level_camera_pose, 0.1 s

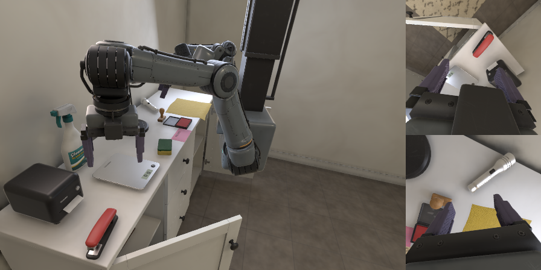R -200 500 1310, -33 94 8, -28 -18 94, 78. L -170 330 428, -5 100 3, -94 -4 -33, 94. Base. Camera 1439, 5 51 86, 100 -9 0
R450625577467594508472482594078 L458582357495600503406496467094 B500500500

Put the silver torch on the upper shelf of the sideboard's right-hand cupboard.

R448626579466593512487483598078 L457582357
